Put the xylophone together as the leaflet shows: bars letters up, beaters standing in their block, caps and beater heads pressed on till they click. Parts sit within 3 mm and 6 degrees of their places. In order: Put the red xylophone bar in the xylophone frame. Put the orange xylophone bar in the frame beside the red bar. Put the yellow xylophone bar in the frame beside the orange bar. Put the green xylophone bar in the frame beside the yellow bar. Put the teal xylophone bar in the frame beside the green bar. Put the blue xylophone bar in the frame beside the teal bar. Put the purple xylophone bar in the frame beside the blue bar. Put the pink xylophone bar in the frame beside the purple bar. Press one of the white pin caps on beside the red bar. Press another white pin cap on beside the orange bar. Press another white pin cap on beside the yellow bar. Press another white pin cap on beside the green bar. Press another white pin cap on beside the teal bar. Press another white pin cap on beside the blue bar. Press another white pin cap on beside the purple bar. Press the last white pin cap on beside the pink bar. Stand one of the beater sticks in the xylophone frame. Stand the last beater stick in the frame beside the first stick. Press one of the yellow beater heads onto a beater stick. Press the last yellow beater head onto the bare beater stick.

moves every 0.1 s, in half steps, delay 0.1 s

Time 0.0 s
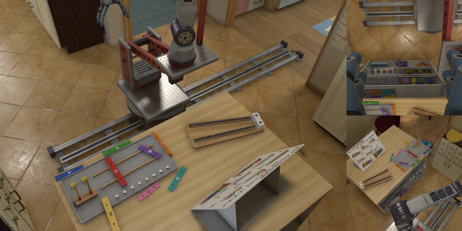C548 R423719611501600501583499556126t518426647i518574647m482574647r482426647e514641627

hold
B500497500
B500490500
B500479500
B500469500
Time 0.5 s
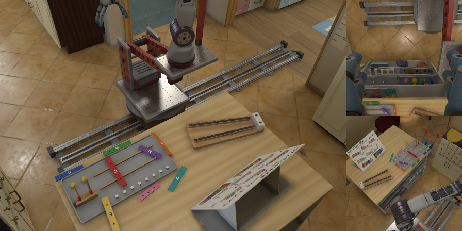C548 R418719607501600501583499556126t518426647i518574647m482574647r482426647e511641625

B500459500
B500451500
B500444500
B500439500
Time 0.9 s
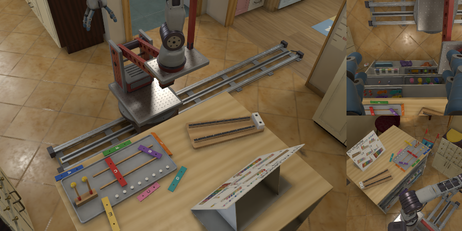C548 R403719597501600501583499556126t518426647i518574647m482574647r482426647e494641613

B499436500
B499433500
B500432500
B500433500
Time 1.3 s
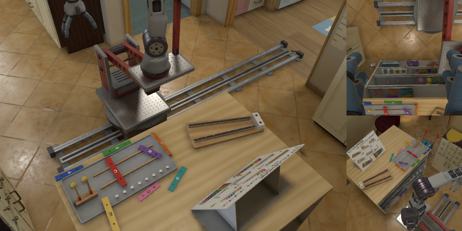C548 R375719579501600501583499556126t518426647i518574647m482574647r482426647e470641597

B500437500
B500441500
B500447500
B500454500
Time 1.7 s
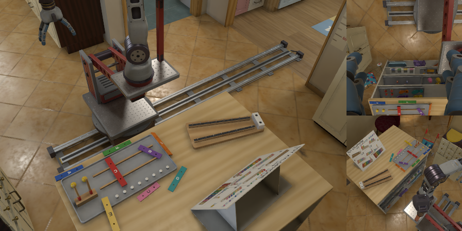C548 R357719566501600501583499556126t518426647i518574647m482574647r482426647e448641582

B500462500
B500471500
B500481500
B500491500
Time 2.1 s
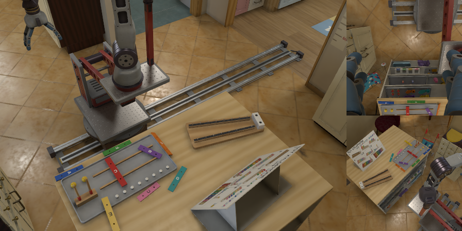C548 R346719558501600501583499556126t518426647i518574647m482574647r482426647e437641575

hold
hold
hold
hold
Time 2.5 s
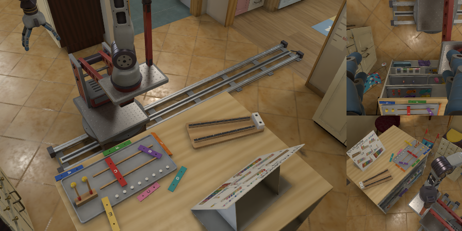C548 R346719558501600501583499556126t518426647i518574647m482574647r482426647e437641575

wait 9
R517510476500496500500t500501500i500499500m500499500r500501500
R537522449500492500500t500504500i500496500m500496500r500504500
R552532428500480500500t500508500i500492500m500492500r500508500
R560536419500466500500t500510500i500491500m500491500r500509500
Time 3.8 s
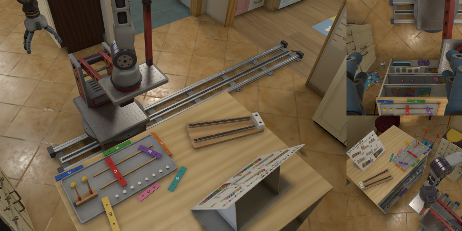C548 R351722551501600501580499560126t518429647i518571647m482571647r482430647e440641576

R564538414498454500500t500510500i500490500m500490500r500510500
R564538414498448500500t500508500i500490500m500490500r500510500
R562538414498444500500t500506500i500489500m500489500r500511500
R562538414498440500500t500505500i500489500m500489500r500511500
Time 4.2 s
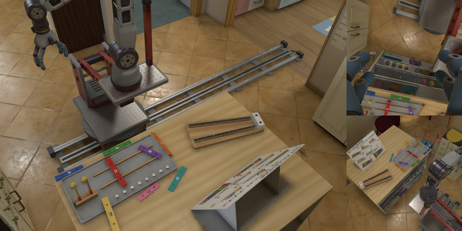C548 R366731530500600501550499587098t518442647i518556647m482556647r482444647e442642578

R564538414498436498500t500506500i500489500m500489500r500511500
R564538414498432498500t500507500i500489497m500489497r500511497
R563538412498428500500t500508500i500489492m500489492r500511492
R565540412498426500500t500508499i500489488m500489488r500511488
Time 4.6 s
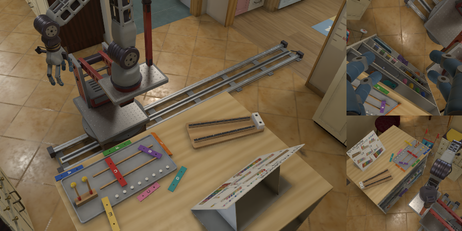C548 R380740511500600502501498600074t518451647i518541644m482541644r482459644e438641576

R564540414498424498500t500508496i500490487m500490487r500510487
R564540414498424498500t500508492i500491491m500491491r500509491
R563538412496422497500t500509489i500491496m500491496r500509496
R563538412496422497500t500509488i500490499m500490499r500510499
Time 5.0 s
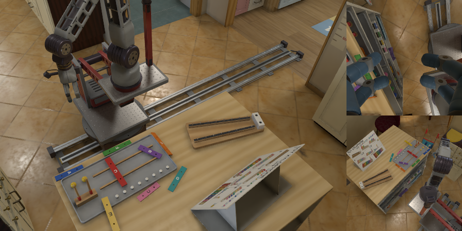C548 R392747495500600502453499588053t518461641i518530631m482530631r482470631e432642567

R563538412498422500500t500510492i500495500m500495500r500505500
R565540412498422500500t500508496i500496500m500496500r500504500
R565540412498424500500t500507499
R563538412498426498500t500506500
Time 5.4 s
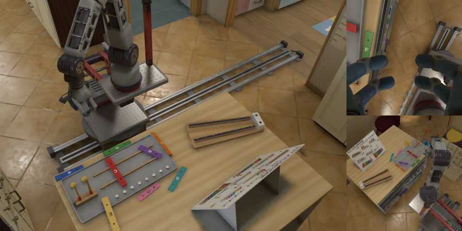C548 R406755476500600501412499548034t518473631i518523631m482523631r482477631e430644551

R563538412498428498500t500505500
R563540412498430500500t500504498i500496498m500496498r500504498
R563540412498434500500t500501500i500499500m500499500r500501500
R563540412498438498500t500500499i500498499m500498499r500502499
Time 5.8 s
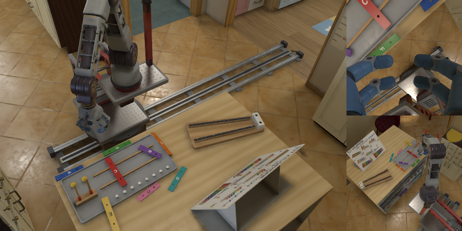C548 R420764458499600501400499497025t518479630i518520630m482520630r482480630e432650533

R562540414498444498500t500500501i500501501m500501501r500499501
R562542416498448500500
R555552425498454500500
R545564440498464500500i500501500m500501500r500499500
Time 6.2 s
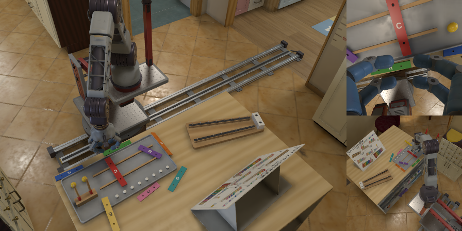C548 R434773439500600501410500457026t518479631i518520631m482520631r482480631e436659515

R530562458498478500500
R518550474498488500500
R508528489
hold
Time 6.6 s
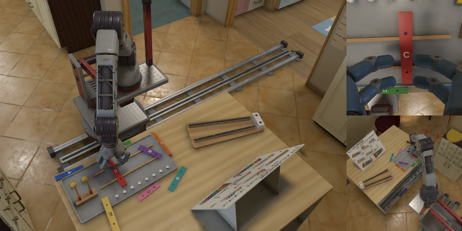C548 R440785431499600501418500443026t518479631i518521631m482521631r482479631e438666507

hold
hold
R496510501
R494522501
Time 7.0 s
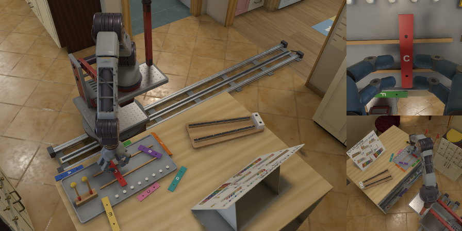C548 R439787431500600500418500443026t518479631i518521631m482521631r482479631e438666506

R492532501
R492536501
R494536501
R498532500
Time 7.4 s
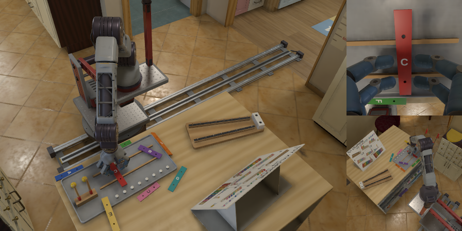C548 R438793431500600500418500443026t518479631i518521631m482521631r482479631e437669503

R500528500
R500522500
R500512500
hold
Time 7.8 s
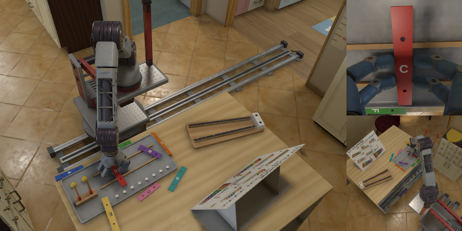C548 R438798431500600500418500443026t518479631i518521631m482521631r482479631e437671501

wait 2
Rt500504500i500496500m500496500r500504500
Rt500506500i500495500m500495500r500505500
Ri500495500m500495500r500505500
Rt500499499i500499499m500499499r500501499
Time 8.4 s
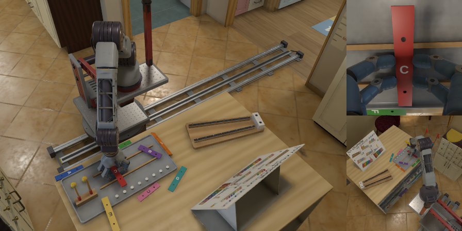C548 R438798431500600500418500443021t518482631i518519631m482519631r482482631e438671501

Rt500502497i500494497m500494497r500505497
Rm500495497
hold
Ri500494497m500494497r500507497
Rt500504498i500493497m500493497
R500500500i500492496m500492496r500508496
R500492500t500505498i500491496m500491496r500509496
R502480502r500510495
